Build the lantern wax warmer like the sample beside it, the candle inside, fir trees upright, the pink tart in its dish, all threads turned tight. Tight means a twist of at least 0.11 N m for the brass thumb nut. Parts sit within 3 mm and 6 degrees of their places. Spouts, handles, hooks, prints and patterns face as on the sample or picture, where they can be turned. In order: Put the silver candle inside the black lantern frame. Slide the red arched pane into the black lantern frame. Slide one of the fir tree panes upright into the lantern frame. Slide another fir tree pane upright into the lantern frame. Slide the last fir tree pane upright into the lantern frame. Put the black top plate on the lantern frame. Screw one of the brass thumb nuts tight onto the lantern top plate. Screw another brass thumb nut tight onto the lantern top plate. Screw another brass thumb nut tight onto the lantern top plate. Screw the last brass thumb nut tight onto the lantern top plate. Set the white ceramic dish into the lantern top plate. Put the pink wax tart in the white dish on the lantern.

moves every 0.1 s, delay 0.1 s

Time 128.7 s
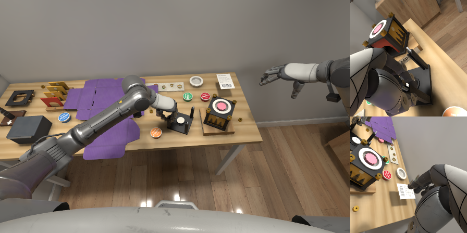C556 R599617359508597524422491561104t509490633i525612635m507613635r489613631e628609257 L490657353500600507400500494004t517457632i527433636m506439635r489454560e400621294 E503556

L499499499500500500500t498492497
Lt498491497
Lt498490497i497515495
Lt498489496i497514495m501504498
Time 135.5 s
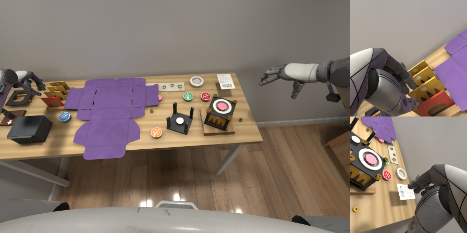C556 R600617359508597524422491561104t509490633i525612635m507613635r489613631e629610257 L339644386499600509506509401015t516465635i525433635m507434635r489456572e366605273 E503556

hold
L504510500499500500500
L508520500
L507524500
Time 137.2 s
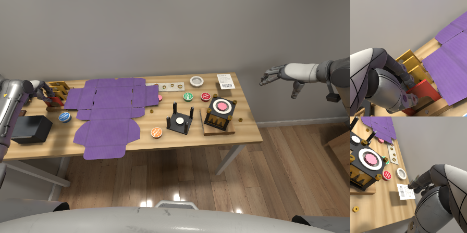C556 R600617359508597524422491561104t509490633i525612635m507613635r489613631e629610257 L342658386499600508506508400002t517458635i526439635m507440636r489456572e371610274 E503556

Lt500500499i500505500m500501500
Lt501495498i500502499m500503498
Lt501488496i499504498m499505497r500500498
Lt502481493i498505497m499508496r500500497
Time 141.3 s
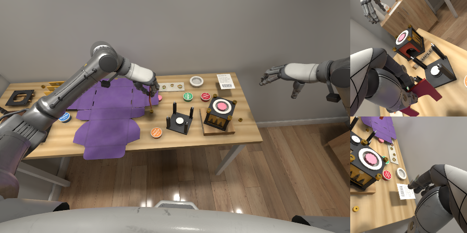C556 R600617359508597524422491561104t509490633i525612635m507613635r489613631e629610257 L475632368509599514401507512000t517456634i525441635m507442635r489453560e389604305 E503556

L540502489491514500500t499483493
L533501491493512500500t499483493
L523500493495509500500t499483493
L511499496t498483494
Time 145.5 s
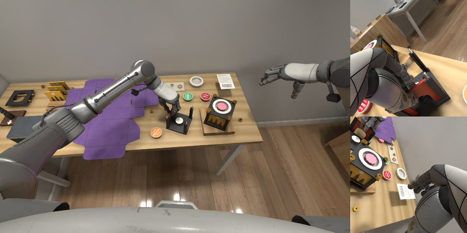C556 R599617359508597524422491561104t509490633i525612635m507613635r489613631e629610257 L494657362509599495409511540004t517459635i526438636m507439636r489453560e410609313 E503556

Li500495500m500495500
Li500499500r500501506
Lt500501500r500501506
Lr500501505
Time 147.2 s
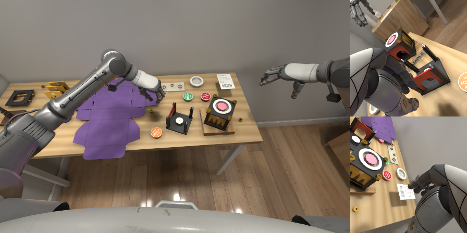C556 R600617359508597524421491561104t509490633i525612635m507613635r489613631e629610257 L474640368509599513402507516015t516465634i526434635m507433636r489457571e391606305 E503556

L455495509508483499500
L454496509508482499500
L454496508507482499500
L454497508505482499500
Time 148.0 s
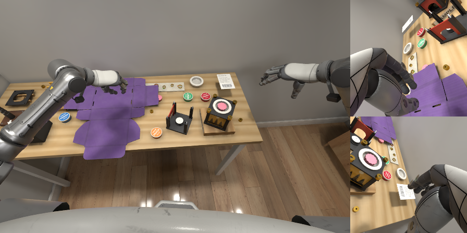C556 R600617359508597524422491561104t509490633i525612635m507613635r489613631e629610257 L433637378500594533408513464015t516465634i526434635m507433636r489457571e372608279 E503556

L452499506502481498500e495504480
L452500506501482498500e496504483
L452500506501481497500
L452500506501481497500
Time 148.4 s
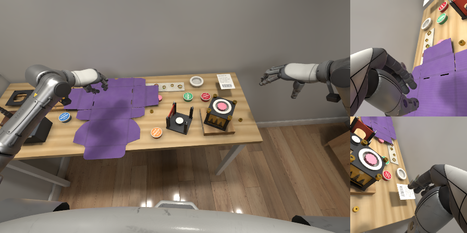C556 R600617359508597524422491561104t509490633i525612635m507613635r489613631e629609257 L412637382495594535422518440015t516465634i526434635m507433636r489457571e368609270 E503556

L452501506500482497500
L451502507499482496500
L451502508498481496500
L451503508497481496500
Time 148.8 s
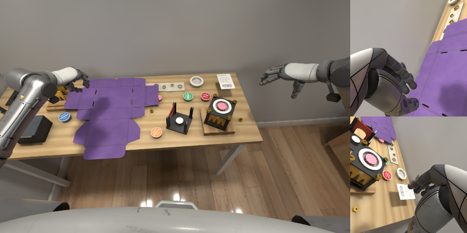C556 R600617359508597524422491561104t509490633i525612635m507613635r489613631e629610257 L387638386491595531446521419015t516465634i526434635m507433636r489457571e367610265 E503556

L452503508497482496500e504502508
L452503509496482495500
L452504509496483495500
L451505510495483494500
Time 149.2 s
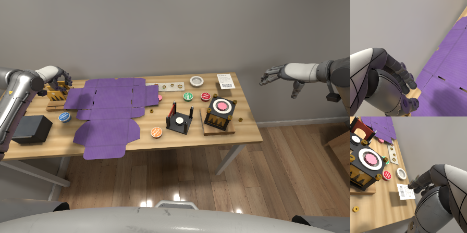C556 R600617359508597524422491561104t509490633i525612635m507613635r489613631e629609257 L369639389491597523468520407015t516465634i526434635m507433636r489457571e368610268 E503556

L452505510494483494500
L453505510494484494500
L457505509494485494500
L465503507495487495500
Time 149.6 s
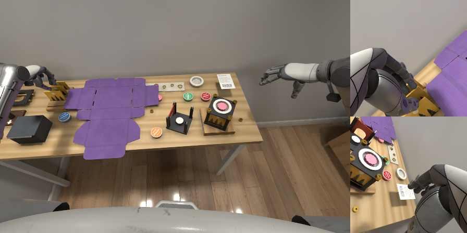C556 R600617359508597524422491561104t509490633i525612635m507613635r489613631e629609257 L347642394497599513494513401015t516465634i526434635m507433636r489457571e368605277 E503556

L476502505497491497500
L488500503499495499500
hold
hold
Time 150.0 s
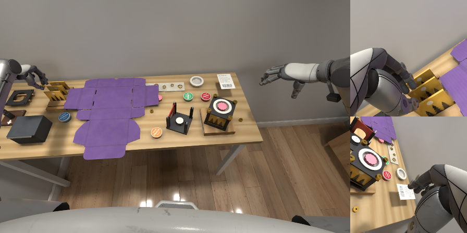C556 R600617359508597524422491561104t509490633i525612635m507613635r489613631e629609257 L338644396500600509506509401015t516465634i526434635m507433636r489457571e369601284 E503556

hold
L501499499
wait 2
L502498498
hold
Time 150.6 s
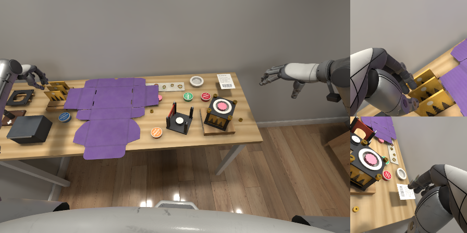C556 R600617359508597524422491561104t509490633i525612635m507613635r489613631e629609257 L339644396500600509506509401015t516465634i526434635m507433636r489457571e369601284 E503556

L501499499
hold
hold
L504509500
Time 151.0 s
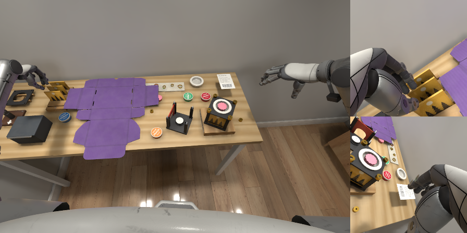C556 R600617359508597524422491561104t509490633i525612635m507613635r489613631e629609257 L339644396500600509506509401015t516465634i526434635m507433636r489457571e369601284 E503556

L507519501
L507525501
L504525500
L502520499
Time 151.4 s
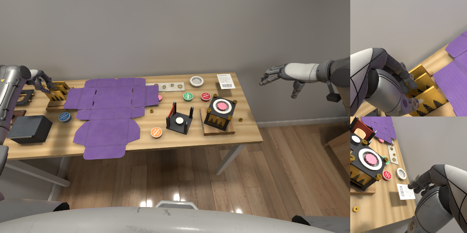C556 R600617359508597524422491561104t509490633i525612635m507613635r489613631e629609257 L341652396500600509505509401015t516465634i526434635m507433636r489457571e371604285 E503556

L501514499
L500507499
hold
hold
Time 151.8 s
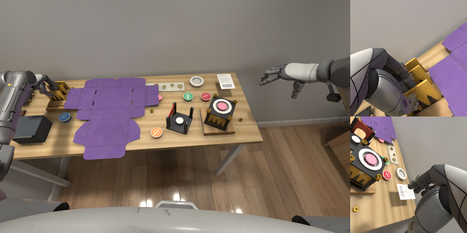C556 R600617359508597524422491561104t509490633i525612635m507613635r489613631e629609257 L341658396500600509506509401015t516465634i526434635m507433636r489457571e374605286 E503556

Lt500499500i500501500m500503499
Lt501496500i500504500m500506499
hold
Lt501496500i500505500m500505500
Lt500497500i500505500m500504500
Lt500497500i500505500m500504500
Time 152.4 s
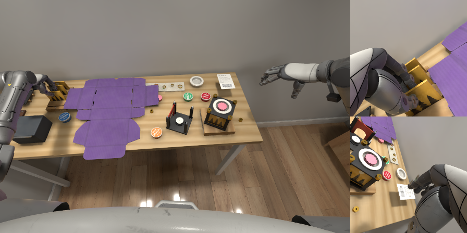C556 R600617359508597524422491561104t509490633i525612635m507613635r489613631e629609257 L341658396500600509506509401006t517461634i526438635m507439635r489457571e374605286 E503556

Lt500497500i499505500m499505500
Lt500498499i499501499m499501499
Lt501491497i499503498m499503498r500500498
Lt501485494i498505497m500505496r500500497
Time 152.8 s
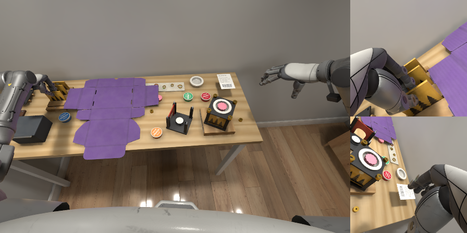C556 R600617359508597524422491561104t509490633i525612635m507613635r489613631e629609257 L341658397500600509506509401001t517460635i526443636m507443636r489457571e373605286 E503556

Lt501484494i498507497m500507496r500500497
Lt501485495r500500497
Lt501486495r500500497
Lt500486495r500500497
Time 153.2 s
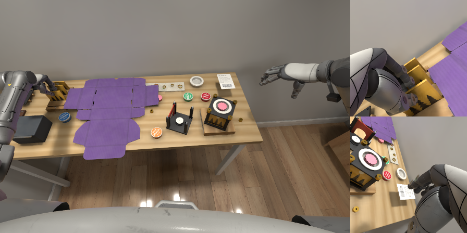C556 R600617359508597524422491561104t509490633i525612635m507613635r489613631e629609257 L341658396500600509506509401000t517458633i525442635m507442634r489457568e374605286 E503556

Lt500486495r500500497
L501496499t500486495r500499497
L501485499t500486495r500499497
L501473499t500486495
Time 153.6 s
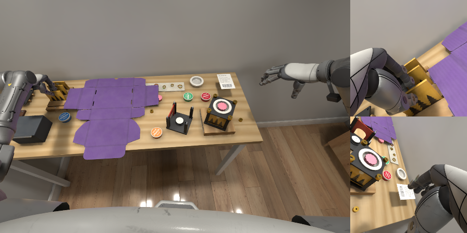C556 R600617359508597524422491561104t509490633i525612635m507613635r489613631e629609257 L341658396500600509506509401000t517458633i525442635m507442634r489456564e373605286 E503556

L506463497500502501500t500486495r500499498
L515460495501505502500t500486495
L531468492504510504500t500486495r500499499
L546481488505514505500t500486495r500498499
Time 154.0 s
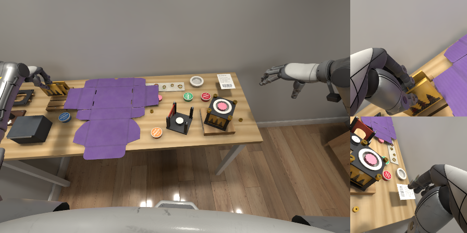C556 R600617359508597524422491561104t509490633i525612635m507613635r489613631e629609257 L344644396498599510502510401000t517458633i525442635m507443634r489455561e370603282 E503556

L554488486505516506500t499486495
L554490486506517506500t499486495
L554491487506518505500t499486495i499506498
L553491487505517505500t499486495e504509488
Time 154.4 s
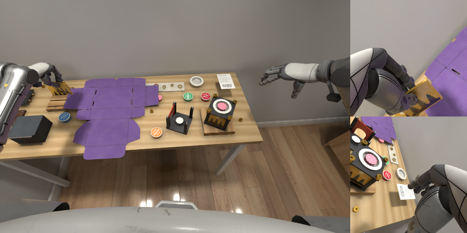C556 R600617359508597524422491561104t509490633i525612635m507613635r489613631e629609257 L368637390491597521475518405000t517458633i525442635m507443634r489453560e368609269 E503556

L554492487504517504500t499486495
L554493488504517504500t499486495
L554493489503517503500t499486495
L554493489502517503500t499486495
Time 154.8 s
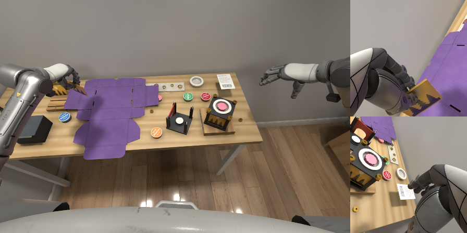C556 R600617359508597524421491561104t509490633i525612635m507613635r489613631e629610257 L388634386490595529454521414000t517458633i525442635m507443634r489453560e369612266 E503556

L554493490502517503500t499486495
L554493490502516502500t498486495
L554494491501516501500t498486495e507503513
L554495491500517501500t498486495e508503517
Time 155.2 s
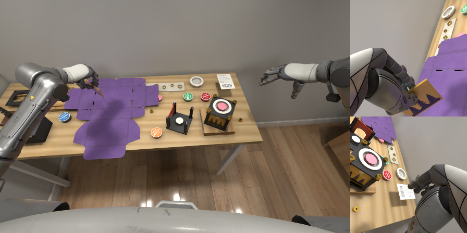C556 R600617359508597524422491561104t509490633i525612635m507613635r489613631e629610257 L411631381493594534433521428000t517458633i525442635m507443634r489453560e370612268 E503556

L554494492500517501500t498486495
L554495492500516501500t498486495
L553495491499516501500t498486495
L553495491499517501500t498486495
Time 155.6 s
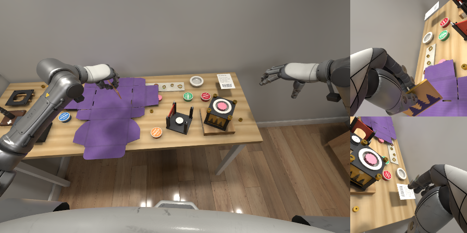C556 R600617359508597524422491561104t509490633i525612635m507613635r489613631e629609257 L435629378499594535418519447000t517458634i525442635m507443634r489453560e373612275 E503556

L553495491499517501500t498486495
L553497490498516501500t498486495e520500529
L553498489497517501500t498486495m499506498e523500530
L553498489496518501500t497486495
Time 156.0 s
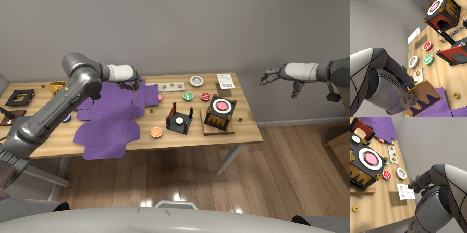C556 R600617359508597524422491561104t509490633i525612635m507613635r489613631e629609257 L458628373505594533407516468000t517458634i525442635m507443634r489453560e380612287 E503556

L551499488495517501500t497486495
L551501487495517501500t497486495i499507498m499507497
L548502486494518501500t497485495
L546504485492518501500t497485495
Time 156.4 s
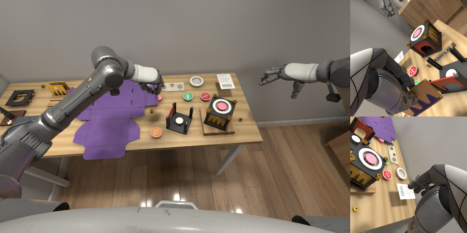C556 R600617359508597524422491561104t509490633i525612635m507613635r489613631e629609257 L481628368510596525401512493000t517458634i525442635m507443635r489453560e391610300 E503556

L544505485491517501500t497485495e535496527
L543505484491516501500t497485494
L541505484491516502500t497485494
L538506485492515502500t497485494
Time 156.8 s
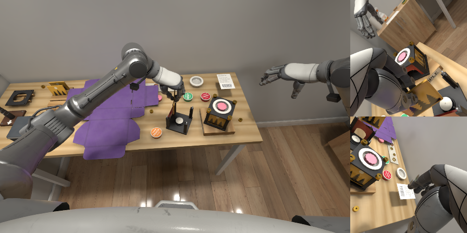C556 R600617359508597524422491561104t509490633i525612635m507613635r489613631e629609257 L501631360512599509402510517000t517458634i526442635m506443635r489453560e405608312 E503556

L531505488494512501500t497485494
L521503491495508500500t497485494
L510500494497504500500t496485494
Lt496485494
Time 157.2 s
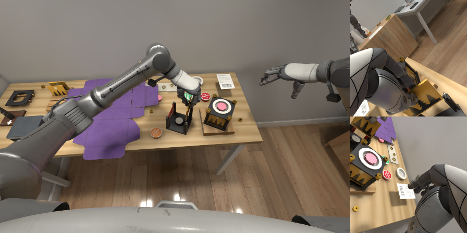C556 R599617359508597524422491561104t509490633i525612635m507613635r489613631e628609257 L515634354509599496407510535000t517458634i526442635m506443635r489453560e419605319 E503556

Lt496485494
Lt496485494
Lt496485495
Lt496485495
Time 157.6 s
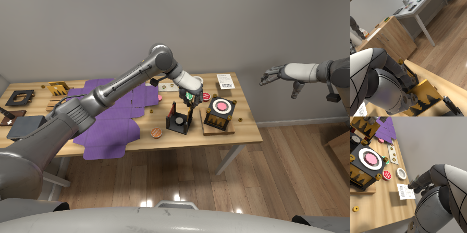C556 R599617359508597524422491561104t509490633i525612635m507613635r489613631e629610257 L516634354509599496407510535000t517458634i526442635m506443635r489453560e419605319 E503556

L498499500t496485495
Lt496485494
Lt496485494
Lt495485494
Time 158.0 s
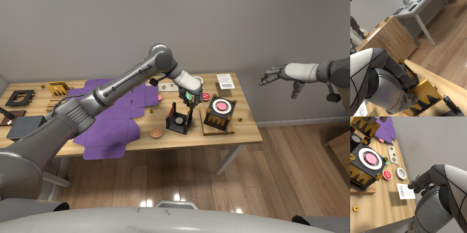C556 R599617359508597524422491561104t509490633i525612635m507613635r489613631e629610257 L515634354510599496407510535000t517458634i526442635m506443635r489453560e419605319 E503556

Lt495485494
Lt495485494
L498500499500502500500t495485494
L498501500499504499500t495485494i499506498
L498503500498504499500t495485494
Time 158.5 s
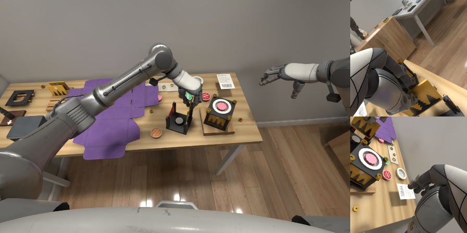C556 R599617359508597524422491561104t509490633i525612635m507613635r489613631e629610257 L515634355510599496408510537000t517458634i526443635m506443635r489453560e419605319 E503556

L498506500498503500500t495485495
L498508499t495485495
L499508498500501500500t495485495
L499512499t494485494
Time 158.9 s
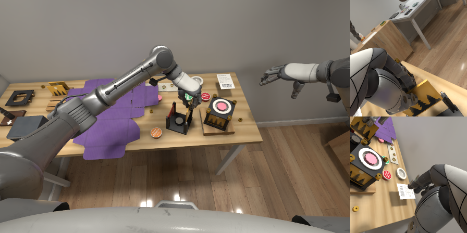C556 R599617359508597524422491561104t509490633i525612635m507613635r489613631e629609257 L515637355510599493409512540000t517458634i526443635m506443635r489453560e420605320 E503556

L499518499t494485494
L499524499t494485494
L499527499t494485494
L498526499t494485494
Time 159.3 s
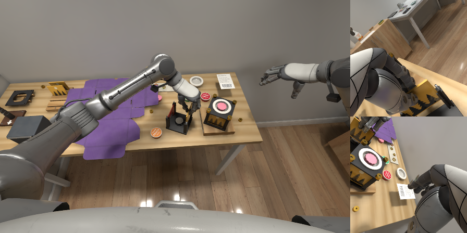C556 R599617359508597524422491561104t509490633i525612635m507613635r489613631e629610257 L515648355510599493409512540000t517458634i526443636m506443635r489453560e421609317 E503556

L498522499t494485494
L499517499t494486494
L498511499t494486494i498506497
L498505499t494485494
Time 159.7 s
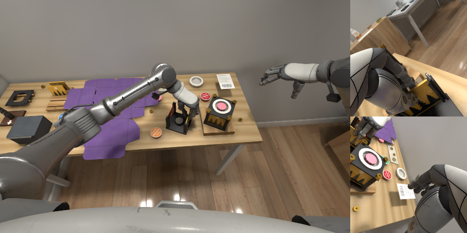C556 R599617359508597524422491561104t509490633i525612635m507613635r489613631e629610257 L515656355510599493409512541000t517458634i526442636m506443635r489453560e422611315 E503556

Lt494486495
Lt494486495
Lt494486495
Lt494486495
Lt497493498i499503499m500503499
Lt500501500i500501500m500501500
Li500499500m500499500
hold
Lt500501499i500499499m500499499
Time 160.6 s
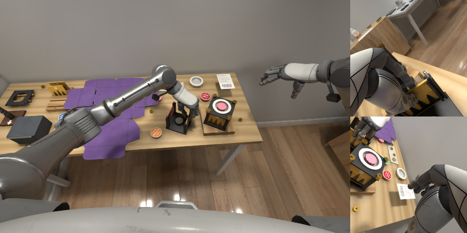C556 R599617359508597524422491561104t509490633i525612635m507613635r489613631e629610257 L515657355510599493409512540002t517460634i526441636m507442636r489453560e422612315 E503556

L499500499t500501500i500499500
Lt499505500i500495500m500495500
L499499499i500494500m500492500r500502505
hold
Lt500502501i500498500m500497500r500501506
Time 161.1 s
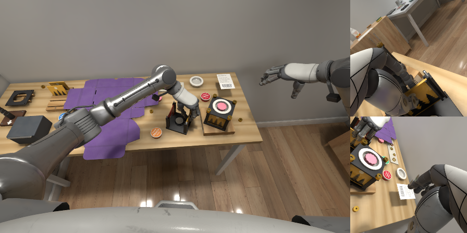C556 R599617359508597524422491561104t509490633i525612635m507613635r489613631e629610257 L515657355510599493409512540012t516464634i526435635m507435635r489454563e423612315 E503556

Lr500501506
Lr500501505
Lr500501504
Lr500501502
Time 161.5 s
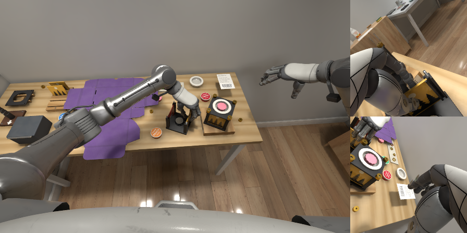C556 R599617359508597524422491561104t509490633i525612635m507613635r489613631e629610257 L515657355510599493409512540015t516465634i526434635m507434635r489456569e423612315 E503556

hold
L499493499
L499483499
L499473499
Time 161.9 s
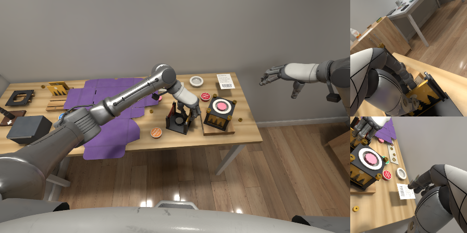C556 R599617359508597524422491561104t509490633i525612635m507613635r489613631e629610257 L515655355510599493409512541015t516465635i526434635m507434635r489457571e422611315 E503556

L499465499
L499465499
L499472499
L499482499
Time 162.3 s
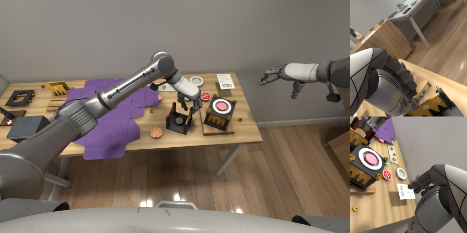C556 R599617359508597524422491561104t509490633i525612635m507613635r489613631e629610257 L515641355510599493409511540015t516465635i526434635m507434635r489457571e421607318 E503556

hold
hold
hold
hold
B500501500
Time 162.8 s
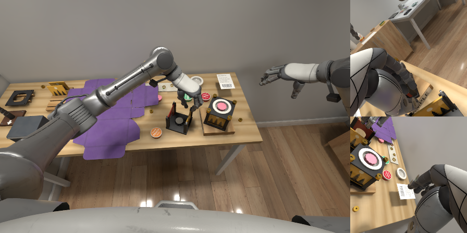C556 R599617359508597524422491561104t509490633i525612635m507613635r489613631e629610257 L515638355510599493409512540015t516465635i526434635m507434635r489457571e420605319 E503556

B500507494
B500518484
B500530472
B500542462
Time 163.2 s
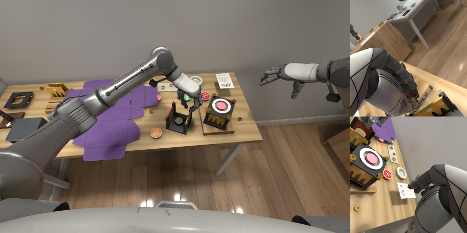C556 R598617359508597524422491561104t509490633i525612635m507613635r489613631e625609255 L514638355509599493409511540015t516465635i526434635m507434635r489457571e417605320 E503556

B500551454
B501558448
B501561444
B501562443
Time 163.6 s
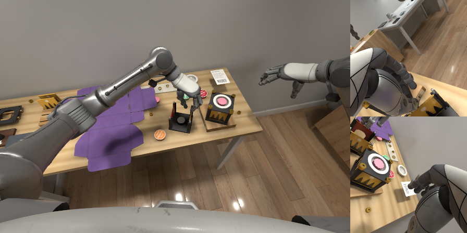C556 R599617359508597524421491561104t509490633i525612635m507613635r489613631e628610258 L514638355510599493409512540015t516465635i526434635m507434635r489457571e420605320 E503556

B501560444
B501556448
L500499499 B501549455
B500539465
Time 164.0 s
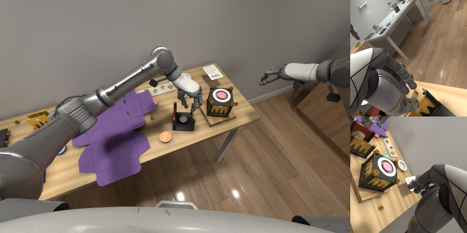C556 R600617359508597524421491561104t509490633i525612635m507613635r489613631e629610257 L515638355510599493409512540015t516465635i526434635m507434635r489457571e421605320 E503556

B500528474
B500515485
hold
hold
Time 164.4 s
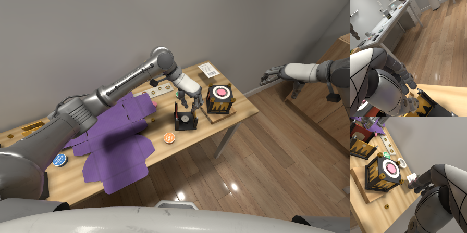C556 R600617359508597524422491561104t509490633i525612635m507613635r489613631e630610257 L516638355510599493409512541015t516465635i526434635m507434635r489457571e422605320 E503556

hold
hold
hold
E502500
